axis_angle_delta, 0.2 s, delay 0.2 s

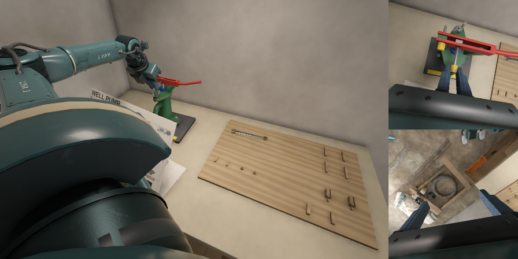R 357 -382 429, 0 0 -100, 0 100 0, 110. L 358 738 255, 43 25 -87, 51 -86 0, 14. Base. Head 54 40. Camera 79 69 618, 45 62 -64, 81 -58 0

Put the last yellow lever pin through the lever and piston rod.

right position: 0.0 0.0 0.0
left position: 0.8 0.5 0.0; rotation: 0.60 -0.36 0.72 0.1; gripper: 0.0
head: -0.1 0.0
